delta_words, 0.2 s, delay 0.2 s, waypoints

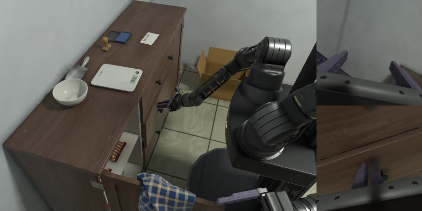R 19 1110 1081, -75 56 35, 42 0 91, 10. L 164 581 187, -98 7 -16, -17 -12 98, 110. Camera 1273, 1 72 70, 100 -1 0

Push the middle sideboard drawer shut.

R left 21 up 3 away 7 tipleft 1 open 1 L right 1
